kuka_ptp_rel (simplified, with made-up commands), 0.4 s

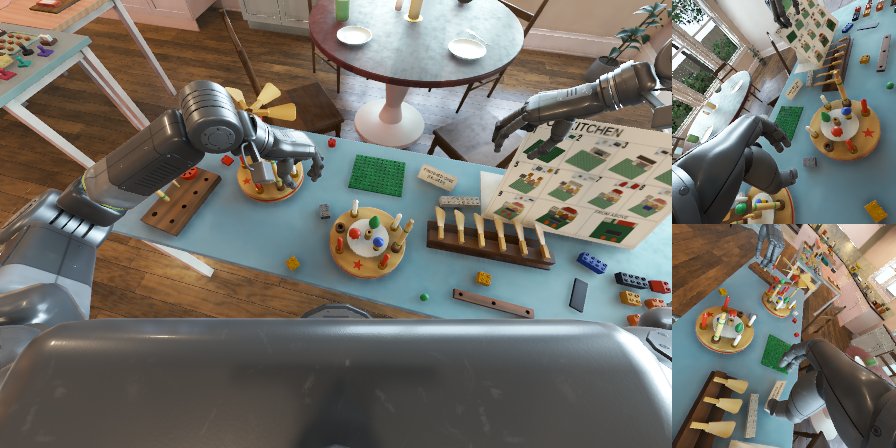R joints 41 64 -19 92 99 -90 -48, 432 -380 331, 0 0 -100, 42 91 0, 51, tips 15 14 124, 24 79 125, 6 80 125, -10 40 66, -21 39 60. L joints 54 42 -53 124 63 -75 13, 386 72 288, 1 -1 -100, -56 83 -2, 31, tips 15 -24 124, 24 -70 125, 6 -70 125, -10 -40 66, -21 -39 60. Torso joints 373. Base. Head 0 62. Camera 57 -1 705, 47 0 -88, 0 -100 0

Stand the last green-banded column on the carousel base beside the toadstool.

R: PTP_REL {A1 -0.01, A2 0.01, A3 0.01, A4 -0.05, A5 0.02, A6 0.00, A7 -0.05}
R: GRIP(51.1)
L: PTP_REL {A1 -3.96, A2 12.24, A3 6.29, A4 1.23, A5 -0.55, A6 1.80, A7 6.99}
L: GRIP(31.5)
